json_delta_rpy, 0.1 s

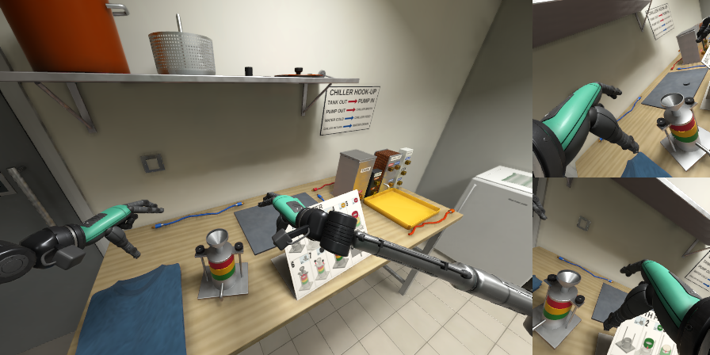R 477 -68 339, 43 33 -84, 83 22 51, 96, tips 15 -12 123, 24 104 125, 6 106 126, -10 40 66, -21 39 60. L 480 260 339, 42 -34 -84, -83 24 -51, 96, tips 15 12 123, 24 -106 124, 6 -106 126, -10 -41 66, -22 -39 60. Base. Camera 92 -11 682, 88 -11 -46, -12 -99 0

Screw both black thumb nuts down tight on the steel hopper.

{"done": true}
